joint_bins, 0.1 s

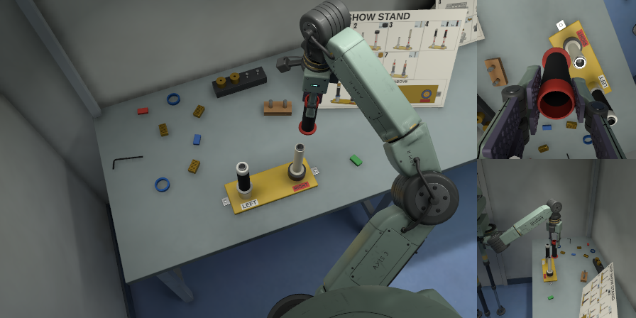R joints 70 114 -67 80 -69 116 -41, 679 -218 1115, 0 0 -100, -87 50 0, 31. Torso joints 617. Base. Camera 186 81 1893, 47 -10 -88, -32 -95 -6

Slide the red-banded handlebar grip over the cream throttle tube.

129 128 129 130 129 128 130 0 128 128 128 128
